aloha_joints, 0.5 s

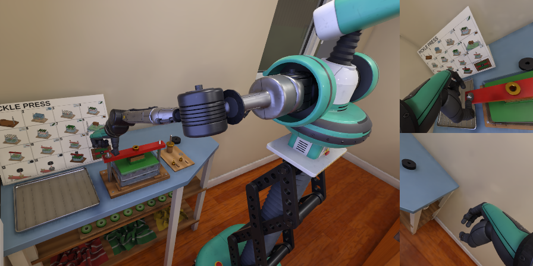R joints 81 65 -112 115 -145 43 -113, 446 -217 154, -1 0 -100, 98 18 0, 18, tips 15 30 125, 24 63 125, 6 63 126, -10 40 66, -21 39 60. L joints 71 89 -98 86 75 -27 25, 437 575 171, 0 1 -100, -96 -27 0, 18, tips 17 -24 107, 17 -69 108, 6 -44 66, -10 -42 58, -22 -41 53. Torso joints 425. Base. Camera -253 808 718, 60 -61 -52, -63 -76 15
[1.244, 1.553, -1.716, 1.500, 1.302, -0.478, 0.433, 0.19, 0.017, -0.024, 0.107, 0.017, -0.069, 0.108, 0.006, -0.044, 0.066, -0.010, -0.042, 0.058, -0.022, -0.041, 0.053, 1.417, 1.139, -1.954, 2.012, -2.531, 0.750, -1.969, 0.19, 0.015, 0.030, 0.125, 0.024, 0.063, 0.125, 0.006, 0.063, 0.126, -0.010, 0.040, 0.066, -0.021, 0.039, 0.060, 0.425, 0.000, 0.000, 0.000]

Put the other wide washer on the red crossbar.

[1.245, 1.527, -1.651, 1.851, 0.760, -0.866, 1.258, 0.20, 0.017, -0.023, 0.106, 0.017, -0.070, 0.108, 0.006, -0.044, 0.074, -0.010, -0.041, 0.065, -0.022, -0.040, 0.057, 1.417, 1.139, -1.954, 2.012, -2.531, 0.750, -1.969, 0.19, 0.015, 0.030, 0.125, 0.024, 0.063, 0.125, 0.006, 0.064, 0.125, -0.010, 0.040, 0.066, -0.021, 0.039, 0.060, 0.425, 0.000, 0.000, 0.000]
